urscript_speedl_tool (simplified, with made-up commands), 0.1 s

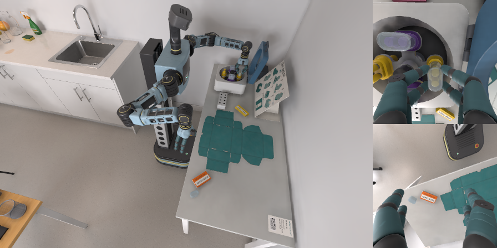R -9 822 526, 0 100 0, 54 0 84, 112, tips 19 -66 131, 19 66 131, -19 66 131, -19 -66 131. L 455 947 1305, 1 100 0, 97 0 -24, 18, tips 19 18 129, 19 -17 129, -19 -17 130, -19 19 130. Base. Camera 1094, -1 79 61, 100 1 0

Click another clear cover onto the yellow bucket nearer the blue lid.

right: speedl(in_tool([0.000, 0.000, 0.000, 0.00, 0.00, 0.00]), a=5)
right: rq_move(0)
right: set_thumb([0.000, 0.000, 0.000])
right: set_index([0.000, 0.000, 0.000])
right: set_middle([0.000, 0.000, 0.000])
right: set_ring([0.000, 0.000, 0.000])
left: speedl(in_tool([0.000, 0.001, 0.041, 0.00, 0.00, 0.00]), a=5)
left: rq_move(249)
left: set_thumb([0.000, 0.000, 0.000])
left: set_index([0.000, 0.000, 0.000])
left: set_middle([0.000, 0.000, 0.000])
left: set_ring([0.000, 0.000, 0.000])
set_base([0.000, 0.000, 0.00])
